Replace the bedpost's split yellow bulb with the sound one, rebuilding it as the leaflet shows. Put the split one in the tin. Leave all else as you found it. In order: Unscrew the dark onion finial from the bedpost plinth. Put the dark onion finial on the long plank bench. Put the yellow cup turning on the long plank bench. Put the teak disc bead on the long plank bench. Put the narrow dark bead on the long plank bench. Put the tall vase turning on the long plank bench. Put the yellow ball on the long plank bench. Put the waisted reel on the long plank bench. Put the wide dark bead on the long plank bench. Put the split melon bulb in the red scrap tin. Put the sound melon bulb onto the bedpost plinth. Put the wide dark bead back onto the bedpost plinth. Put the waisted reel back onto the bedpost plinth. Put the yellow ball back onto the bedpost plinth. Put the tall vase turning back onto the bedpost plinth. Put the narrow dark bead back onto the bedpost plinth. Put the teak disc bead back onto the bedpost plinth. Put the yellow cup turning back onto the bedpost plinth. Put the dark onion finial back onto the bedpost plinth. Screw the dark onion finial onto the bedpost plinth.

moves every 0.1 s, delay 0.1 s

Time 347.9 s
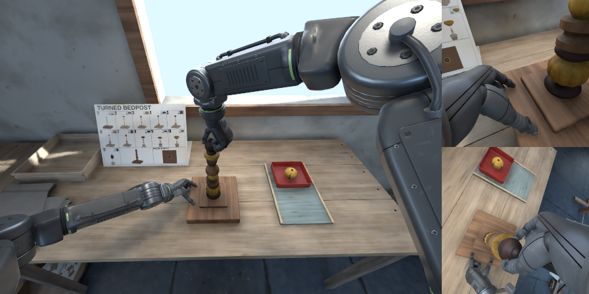C542 R497587349454588514584548475021t513515604i513559605m506538553r492536547l481535542e549514300 L476653350558582498497500400049t515502606i513419606m505464558r492466552l482467547e398589281 E500542

Rt502509499i501492499 Ll500499499
R501500499t499500500i500499500 Lt498497500
R501499501500487500500t500499500i500501500 Lt498499500i500501500
R502499503500464500500t500499500i500502500 Lt498500500m500500501r500500501l500501501
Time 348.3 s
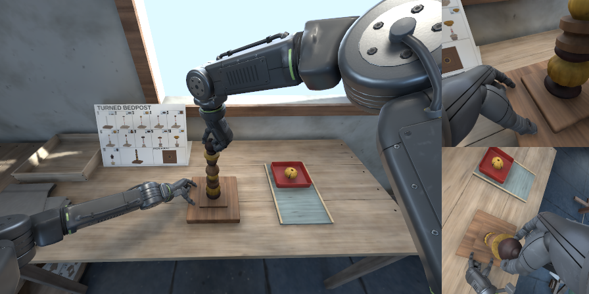C542 R497587349453588513585548477024t513513605i513561606m506538553r492536547l481535542e549514300 L476653350558582499497500400048t515502605i513419606m505463556r492465550l482466545e398589281 E500542

R501499504500443500500t500498500i500502500e512509507 Li499500500m500500502
R501499505500431500500t500497500i500502500e513511507 Lt498501500i499499500r500501502
R499500505500427500500t500494500i500507500m500499504r500498502l500499503e512513508 Lm500500502l501500501
R498500505500426500500t500497500m500500505r500498503e511516509 Lr500501502l501500502
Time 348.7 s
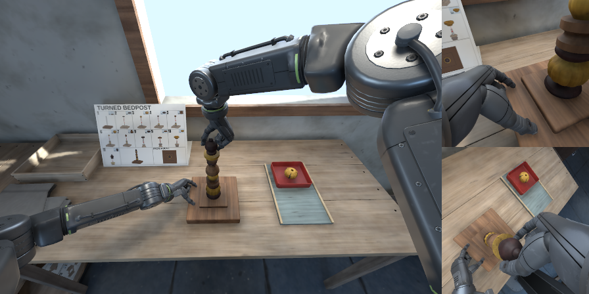C542 R497586349456588479579548537028t513510605i512565606m506537553r492536548l481534543e553517302 L476653350558582499497500400048t515502605i513419606m505464558r492466552l482467547e398589281 E500542

R497500504500425500500m500500505r500499506l501499505e509517509 Lt498502500m500500502
R496500503500425500500m500500505r500499505l501499503e507518509 Li499498500
R495499501500425500500m500500504l500500501e505520509 Lr500500501
R495499500500425500500m500499504l500500501e503520509 Lt498499500i499501500
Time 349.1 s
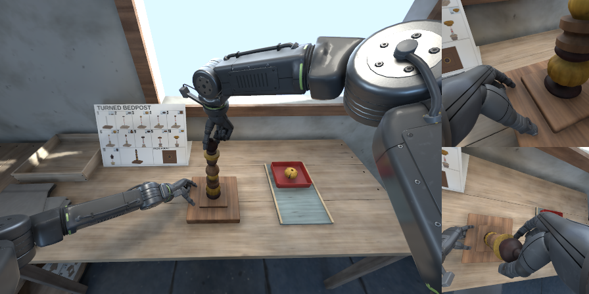C542 R496586350487587453524549584032t513508605i512569606m506537560r492534554l482533547e556523305 L476653350558582499497500400050t515504605i513418606m505464560r492466553l483467548e398589281 E500542

R495500498500425500500r500500502e500520508 Lt498496500i500505500m500500499r500500499l500500499
R495500497500425501500l501499503e497517507 Lt498495501i500505501m500500498r500500498l500500498
R495500496500425501500e494512505 Lm500500497
R496499495500425501500e493511504 Lt498497501i499503501r500499498
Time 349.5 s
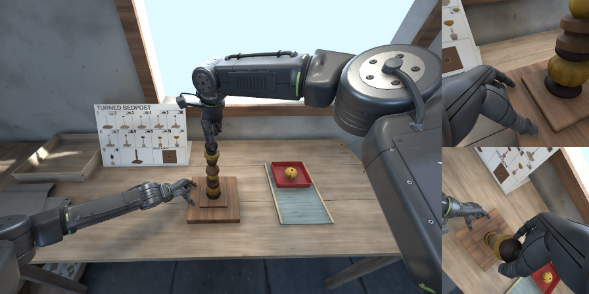C542 R495586350522587456461549578032t513508605i512569606m506536562r492534555l482533549e556528307 L476653350558582499497500400050t515503605i514418606m505464559r492466552l482467547e398589281 E500542

R497499494500424500500e491507502 Lt498497500
R499500493500424500500e490503501 Lt498496500i499504500l500499499
R500500493500424500500e490499499 Lm500499499
R501500493500425500500e490496498 Lr499500499
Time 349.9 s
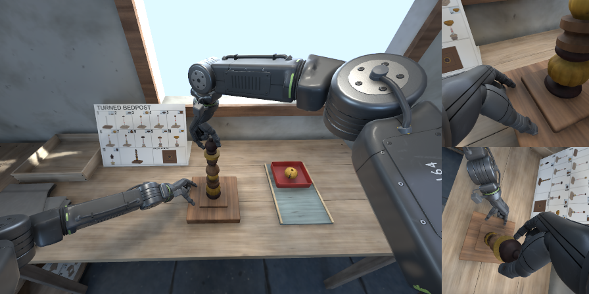C542 R495586349548587489415549520032t513508605i512569606m506536562r492534556l482532550e553529307 L476653350558582498497500400048t515502605i514419606m505464557r492465551l482466546e398589281 E500542

R502499493500425500500e492496498 Lt498497500i499503500
R504499493499425500500e493494498 Lt498499500i499501500
R505499494499425500500e494492497 Lt498500500i499500500m500501501r500500501l500501501
R506500495499425500500e496491496 Lm500501502
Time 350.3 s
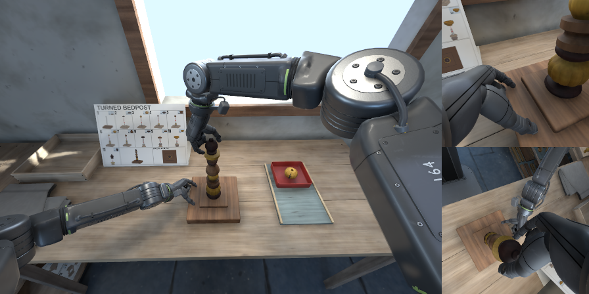C542 R495586348540587528429549449032t513508605i512569606m506536562r492534556l482532550e551526306 L476653350558582498497500400048t515502605i514419606m505463556r491465550l482466546e398589281 E500542

R506500496499425500500e497492496 Lt498501500i499499500r500500502
R507500497499425500500e498490495 Lm500500502l501500501
R508500499500425500500e499487494 Lr500500502l501500501
R507499500500424500500e499486493 Li499498500m500500502l500500502
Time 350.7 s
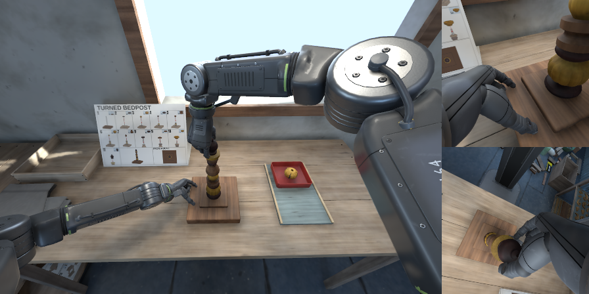C542 R496586348500587549501549413032t513508605i512569606m506536562r492534556l482532550e551522304 L476653350558582498497500400048t515502605i514419606m505464559r492466552l482467547e398589281 E500542

R506499501500437500500e500489495 Lt497502500
R504499500499460500500e499494497
Lt497498500i499503500
Lt498496500i500505501m500500498r500500499l501500499
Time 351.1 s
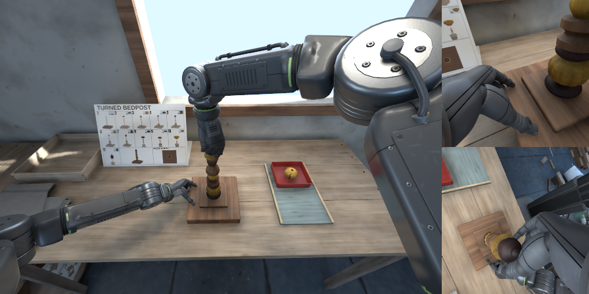C542 R496586348475588541546548425032t513508605i512569606m506536562r492534556l482532550e551519303 L476653350558582498497500400050t515503605i513418606m505464560r492466553l482467549e398589281 E500542

Lr500500498l501500498
Lt498495501m500500497
Rt500503500i500498500 Lt498497500i499503500r500500498l500500498
R502499499t500508500i500493500 Lt498498500i499502500
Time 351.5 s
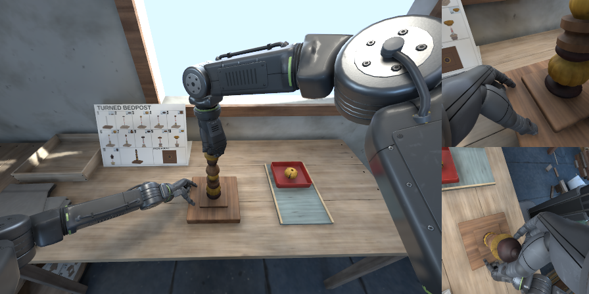C542 R496586348474588540548548427031t513509605i512569606m506536562r492534556l482532550e551519303 L476653350558582498497500400049t515502605i514419606m505464557r492466551l482467547e398589281 E500542

R502499500501500500500t500512500i500489500 Lt498497500i499503500
Rt500511500i500488500 Lt498499500i499502500
R501500499501504500500t500501499i500498499 Li499501500m500500501r500500501l500500501
R500501498500524500500t501507498i501494498m500500498r500500498l500501499 Lt498500500i499500500
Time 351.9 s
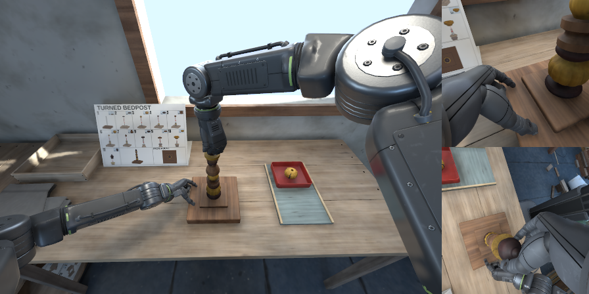C542 R497586348474587541547549427022t512514605i512561606m506536562r492534556l482532550e551519303 L476653350558582499497500400049t515503605i514419606m505464557r492466551l482467546e398589281 E500542

R498501497500547500500t501514497i502488496m500500497l500500498e490499499 Lm500500502r500500502
R496500498500564500500t502516497i502486497r500500497 Ll501500501
R494500498500571500500t503518497i502485497m500500497l501500498 Lt498501500i499499500m500500502l501500501
R494500499500574501500m500500497r500500498l501500498e495508504 Lr500500501
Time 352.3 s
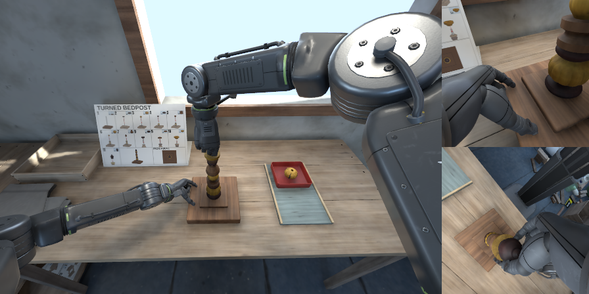C542 R496587348508587548488549414020t511515604i514560605m506536559r492534553l483533548e548519302 L476653350558582498497500400049t515503605i514418606m505464560r492466553l482467548e398589281 E500542

R495500501500575501500i501485496r500500498e501512506 Lr500500501l500500501
R496500502500575501500m500500497r500500498l500500498e503512506 Lm500500501
R496500504500575501500e502509504 Lt497500500i499501500
R497500504501576501500t504518496m500500497r500500498l500500498e503507504 Lt497498500i499502500m500500499
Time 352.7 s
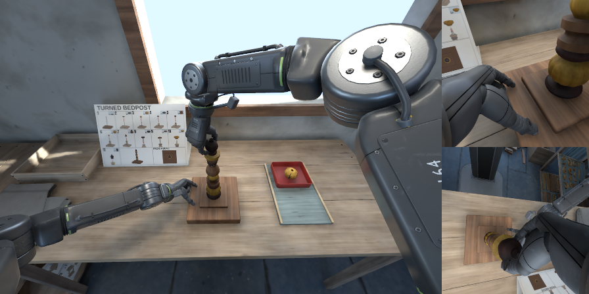C542 R495587349538587530432549445020t512515604i513559605m506536556r492533551l483533546e548522304 L476653350558582498497500400049t515503605i514418606m505464561r492466553l482467548e398589281 E500542

R498500505501576500500e505507504 Li499503500r500500499l500500499
R500500505501576501500e507504503 Lm500500498
R501500506500575501500m500501499r499501498l500501499e506501501 Lt498499500i499502500
R502500505500575501500e507500500 Li499501500
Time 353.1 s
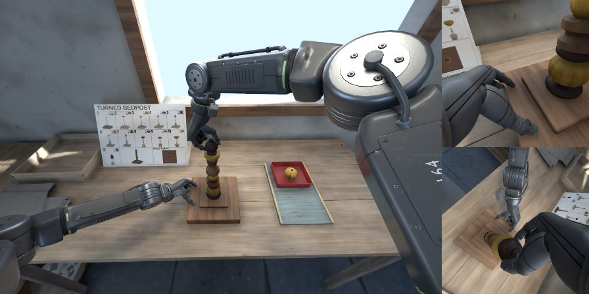C542 R495587349547587486417549525021t512515604i513559605m506537553r492534548l482533544e550523304 L476653350558582499497500400050t515503605i513418606m505464559r492466553l482467547e398589281 E500542

R504500505501575501500e506496499 Lt498500500
R505500504501575501500e506495498 Li499500500m500500501
R506500503501575500500e507495498 Lr500500501l501500501
R506500502501576500500r500501499l500501499 Lm500500502
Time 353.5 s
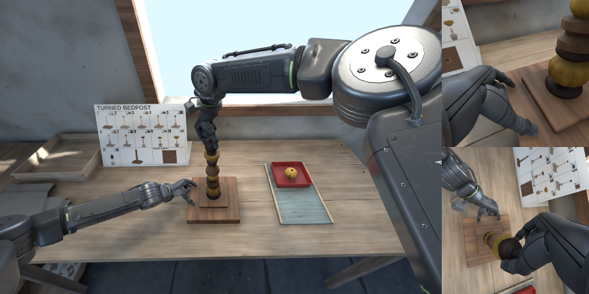C542 R496587350525587458456549575021t512515604i512559605m506537553r491534548l482534544e552521304 L476653350558582498497500400050t515503605i513418606m505464559r492466553l482467548e398589281 E500542

R507500501501576500500
R507500500501576500500e500491495
R507500498501575500500e497489494 Lt498501500
R507500497501575500500e496491494 Lr500500501
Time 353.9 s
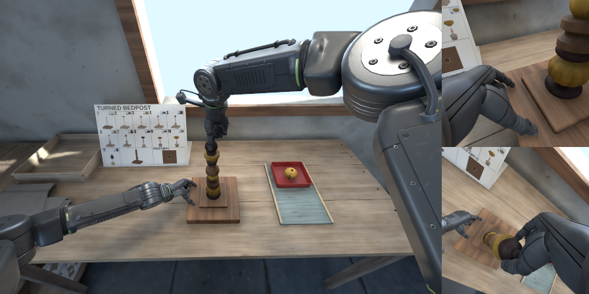C542 R497587350480587456537548579021t512515604i512559605m506537553r492535547l482535543e553518302 L476653350558582498497500400050t514503605i513418606m505464561r492466554l483467548e398589281 E500542

R506500496501575500500e495492495
R505500495500576500500e492493495 Ll500500501
R504500494500576500500
R503500493500576500500e490496497
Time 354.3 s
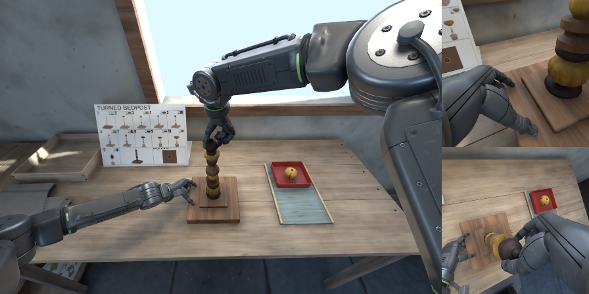C542 R497587350455587482581549533021t512515604i512559605m506537553r492535547l482535543e551514300 L476653350558582499497500400050t515503605i513417605m505464561r492466554l482467549e398589281 E500542

R502500493500572500500
R501500494500552499500
Lm500500501
hold
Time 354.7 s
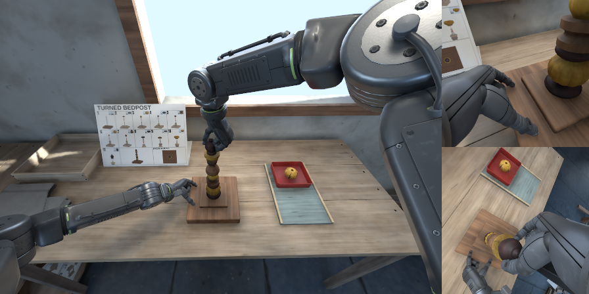C542 R497587349454588513585548478021t512515604i512559605m506537553r492535547l482535543e549513299 L476653350558582499497500400050t515504605i513417605m505464561r492466554l482467549e398589281 E500542

R502500499
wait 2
R502499499t502509499i501493499
R502499500500496500500t500501500i500499500
R502499502500477500500t500499500i500501500
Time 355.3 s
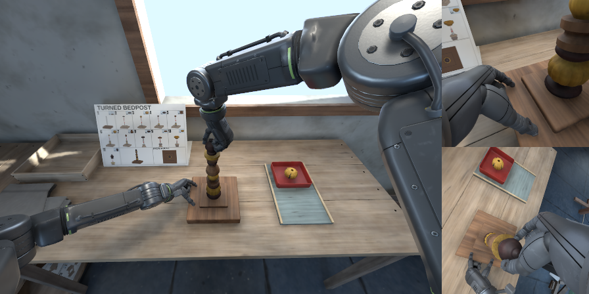C542 R497587349454588514584548476022t512514604i512560605m506537553r492535547l482535543e549513299 L476653350558582499497500400051t515504605i513417605m505464561r492466554l482467549e398589281 E500542

R502500504500454500500t500499500i500501500e510508506
R501500505499436500500t500498500i500502500e513511507
R499500505499428500500t500498500i500502500e513513508
R498500505500426500500t500494500i500508500m500499503r500499503l500500502e512515509
